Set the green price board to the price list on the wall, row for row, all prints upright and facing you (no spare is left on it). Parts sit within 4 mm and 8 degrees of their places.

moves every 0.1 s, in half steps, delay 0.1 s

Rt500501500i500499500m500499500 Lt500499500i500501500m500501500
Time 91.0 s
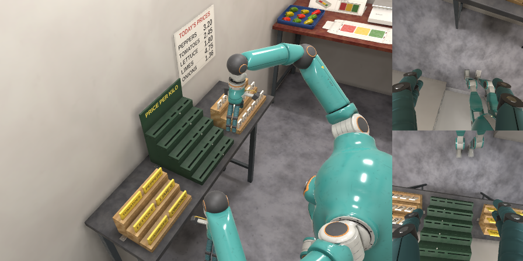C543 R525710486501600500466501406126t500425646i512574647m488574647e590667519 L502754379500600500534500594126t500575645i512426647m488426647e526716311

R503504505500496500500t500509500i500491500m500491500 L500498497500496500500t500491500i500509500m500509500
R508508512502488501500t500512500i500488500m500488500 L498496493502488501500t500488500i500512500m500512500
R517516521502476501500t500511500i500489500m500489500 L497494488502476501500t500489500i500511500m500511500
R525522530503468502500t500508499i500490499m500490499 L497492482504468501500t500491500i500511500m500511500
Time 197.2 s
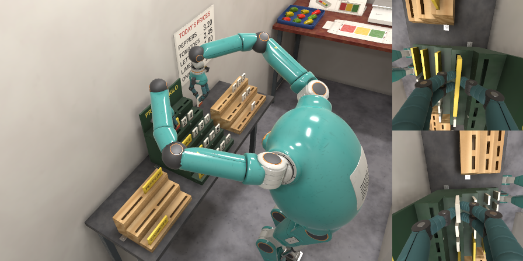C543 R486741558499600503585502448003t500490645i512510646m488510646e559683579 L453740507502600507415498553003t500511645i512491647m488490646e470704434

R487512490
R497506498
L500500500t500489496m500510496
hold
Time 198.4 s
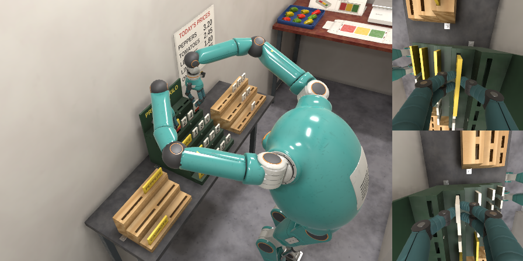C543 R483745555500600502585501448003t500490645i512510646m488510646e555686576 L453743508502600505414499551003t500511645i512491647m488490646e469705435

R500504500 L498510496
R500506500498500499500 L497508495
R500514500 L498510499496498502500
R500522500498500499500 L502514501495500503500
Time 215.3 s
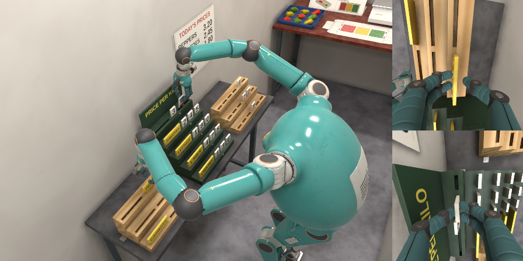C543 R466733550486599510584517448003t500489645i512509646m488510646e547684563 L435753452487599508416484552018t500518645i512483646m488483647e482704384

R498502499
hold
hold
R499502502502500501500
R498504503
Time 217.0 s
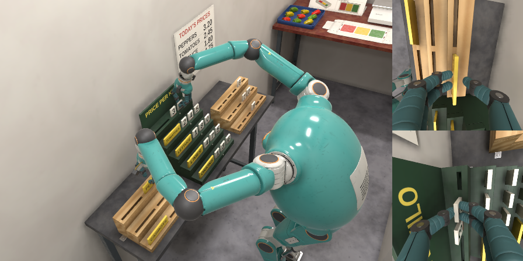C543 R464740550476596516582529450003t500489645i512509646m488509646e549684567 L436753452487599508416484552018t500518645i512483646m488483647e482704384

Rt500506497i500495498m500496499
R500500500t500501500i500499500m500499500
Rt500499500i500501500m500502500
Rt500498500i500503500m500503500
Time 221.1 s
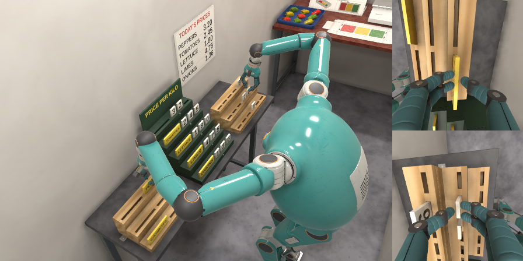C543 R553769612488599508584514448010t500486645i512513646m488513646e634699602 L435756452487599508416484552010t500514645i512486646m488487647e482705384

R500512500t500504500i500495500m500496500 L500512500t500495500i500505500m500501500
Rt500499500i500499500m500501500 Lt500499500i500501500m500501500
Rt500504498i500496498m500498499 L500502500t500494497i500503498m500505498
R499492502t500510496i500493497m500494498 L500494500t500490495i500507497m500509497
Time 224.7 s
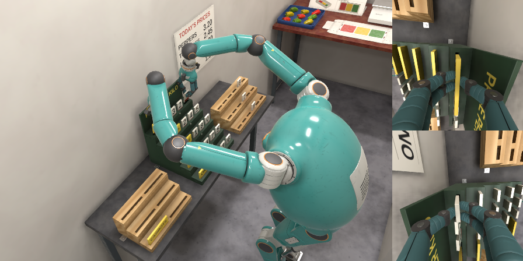C543 R472734561486598510584518448003t500490645i512510647m488510646e554682572 L443732514489598517417481552003t500510645i512490646m488490647e471700438

R500508500502502501500 L498514499
R500514500 L498510499
R500520500 L498508496499500502500
R498518503503500502500 L498510499499500507500
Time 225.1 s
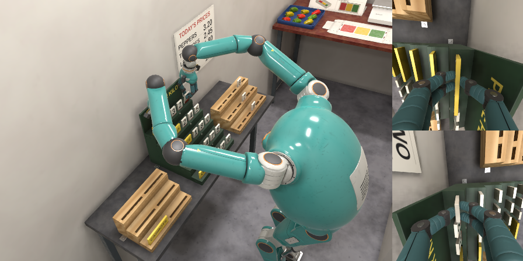C543 R472737561485598511583518447003t500490645i512510646m488510646e554683573 L442735514488598518417481553003t500510645i512490646m488490647e470702436

R496514505507500508500 L498514503500498513500
R495510503507500513500 L498514506499498514500
R496510502506500512500 L498516506499498514500
R496508502505500507500 L498512503500498510500
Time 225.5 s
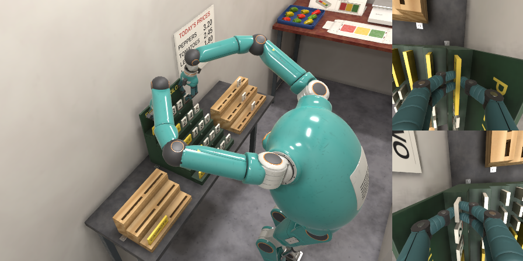C543 R472740562479597515582526448003t500489645i512509646m488510646e556683575 L442737515480596517419474552003t500510645i512490646m488490646e470702435

hold
hold
L497502500
Rt500509496i500493497m500494497 Lt500490496i500506498m500508497
R500500500t500503499i500498499m500498499 Lt500497499i500502499m500503499
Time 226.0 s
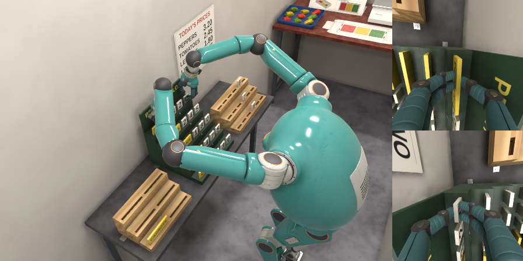C543 R471740562477596517581528449004t500489646i512509646m488510646e556683575 L442738515477596517419471551003t500510645i512490646m488490646e470702435

Rt500499500i500501500m500501500 L497500500t500501500i500499500m500499500
Rt500498500i500502500m500502500 Lt500502500i500498500m500498500
Rt500497500i500503500m500503500 L500500500t500503499i500497500m500497500
R500498500t500497500i500503500m500503500 Li500497500m500497500
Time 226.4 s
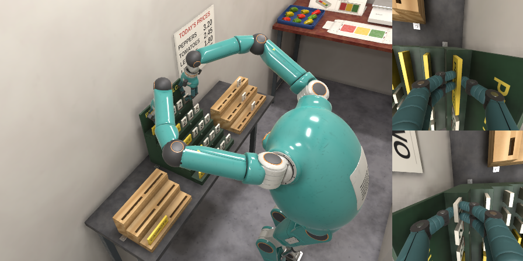C543 R471740562477596517581528449007t500487646i512511646m488511646e556683576 L441738515477596517419471551007t500513646i512489646m488489646e470702435

R500494500 L500496500i500497500m500497500
R501482498i500502500 L503482500t500502500i500499500
R507470498t500498499i500504500m500503500e508480493 L505468497t500503500i500498500m500497500
R522458497 L511458483i500498501
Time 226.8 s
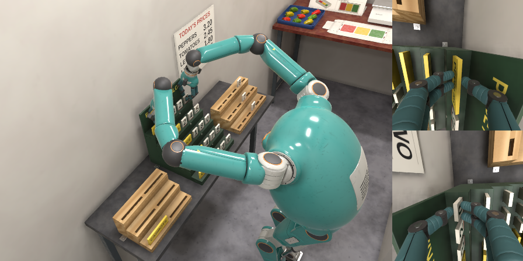C543 R471739562477596517581528449012t500484646i512513646m488514646e557682575 L442737515477596517419471551012t500515645i512486646m488486646e470702435

R538452500t500498500m500503501 L516452464t500502500m500498500
R563458504t500499500 L523456442i500498501
R584466511 L528462423
R592474512e582476542 L531474410
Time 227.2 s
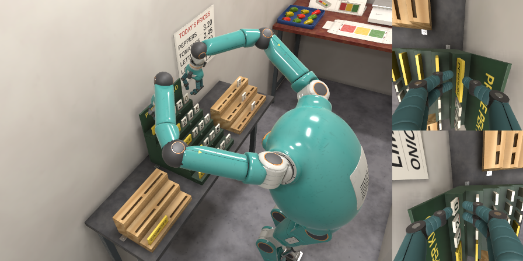C543 R480729562477596517581528449017t500482645i512517646m488517646e564676578 L445727507476596517419471551017t500518645i512484647m488484646e471697429

R597478513t500496500i500504500m500504500e584480539 L531478407t500504500i500496500m500496500
R595484512t500487500i500513500m500513500e584488536 L531484407t500513500i500487500m500487500
R591488511498500499500t500479500i500521500m500521500 L529486413t500521500i500479500m500479500
R578492511t500474500i500526500m500525500 L525490428t500526500i500475500m500475500
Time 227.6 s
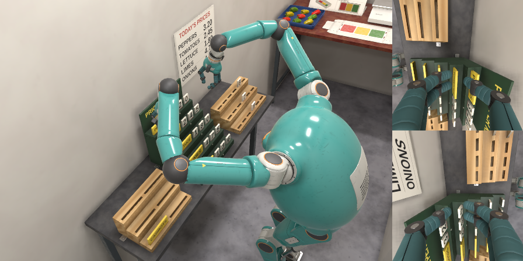C543 R500724565476596517581529449025t500478645i512521646m488521647e582672587 L452722487476596517419471551025t500522645i512480647m488480647e474696409

R562494509t500480500i500521500m500521500 L521494442t500521500i500479500m500479500
R539498506 L513498462
R522502502 L507500478
R509502502 L502502491
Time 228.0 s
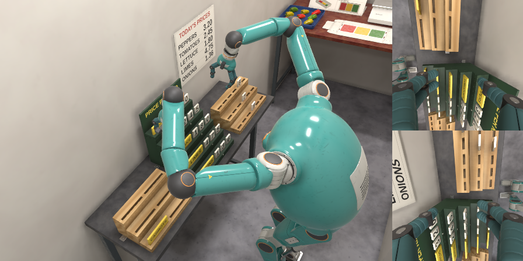C543 R514723567476596516581529449076t500453646i512546647m488546647e595673592 L457721474476596517419471551076t500547646i512455647m488455647e478696397

hold
hold
L500500500
hold
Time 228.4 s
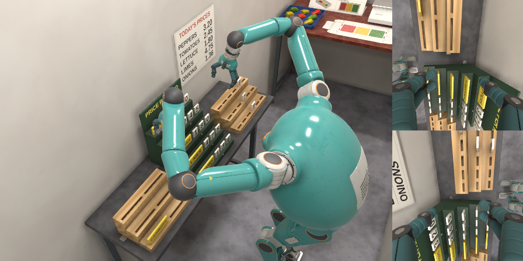C543 R515723567477596516581528449079t500451646i512548647m488548647e596673592 L457721473477596517419471551079t500549646i512453647m488453647e479696396

hold
hold
hold
hold
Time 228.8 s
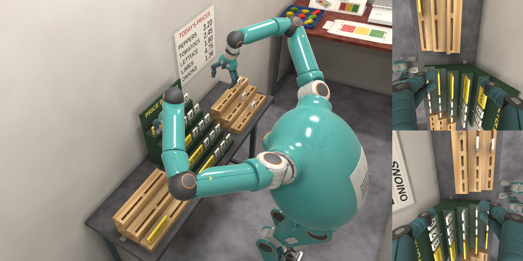C543 R515723567477596516581528449079t500451646i512548647m488548647e596673592 L457721473477596517419471551079t500549646i512453647m488453647e479696396

hold
hold
hold
hold
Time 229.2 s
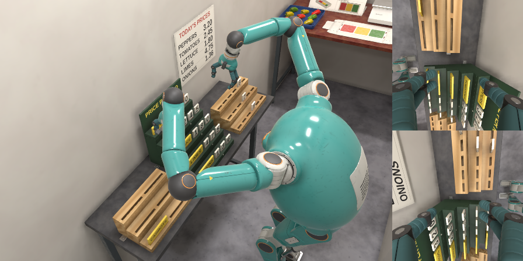C543 R515723567477596516581528449079t500451646i512548647m488548647e596673592 L457721473477596517419471551079t500549646i512453647m488453647e479696396

done
